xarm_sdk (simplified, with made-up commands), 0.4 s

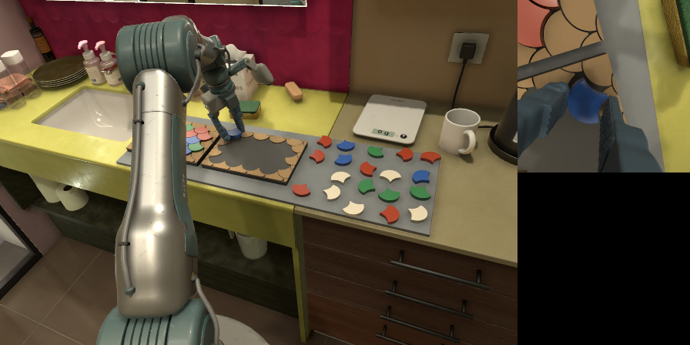R 696 244 872, 15 -10 -98, 82 -54 18, 37. Base. Camera -76 -242 1500, 65 37 -67, 40 -91 -12
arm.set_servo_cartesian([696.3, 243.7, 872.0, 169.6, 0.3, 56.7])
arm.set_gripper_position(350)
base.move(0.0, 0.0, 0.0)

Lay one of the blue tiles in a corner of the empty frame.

arm.set_servo_cartesian([696.3, 244.4, 868.7, 169.6, 0.3, 56.8])
arm.set_gripper_position(291)
base.move(0.1, 0.0, 0.0)
